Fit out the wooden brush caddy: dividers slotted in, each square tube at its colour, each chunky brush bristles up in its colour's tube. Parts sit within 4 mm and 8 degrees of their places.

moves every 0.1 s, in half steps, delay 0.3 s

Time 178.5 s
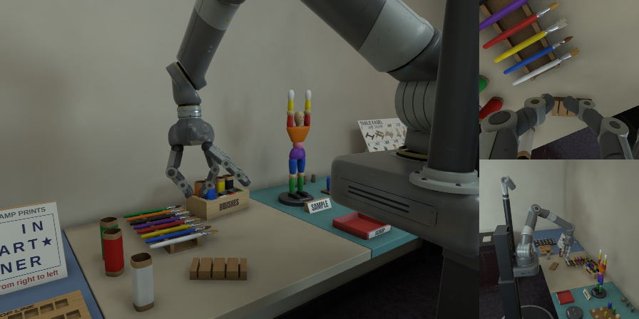C511 R470558451508599491599493510011t500481676i530624657m500516678r470625657e511441388

R469504373506466501500
R470506375506468501500
R472508382506472501500e531486471
R478508410503480501500e522476505
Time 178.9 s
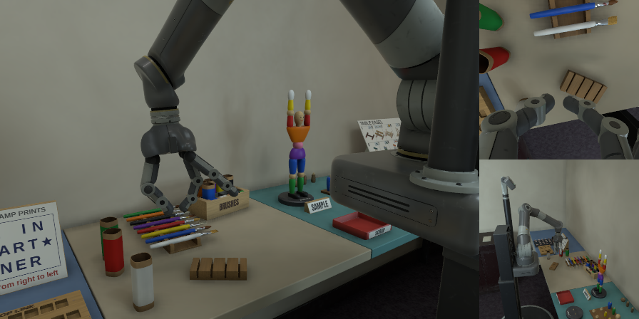C511 R464559426509600499593492535011t500481676i530624657m500516678r470625657e519439368

R484508441501488502500e510482515
R491506470e503490512
R498502489e502496506
hold
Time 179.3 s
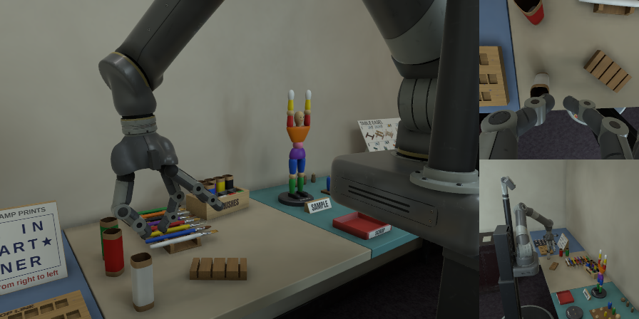C511 R457561399508600505583491555011t500481676i530624657m500516678r470625657e525436361

hold
R499512503498498501500
R500528504
R502538503500498500500
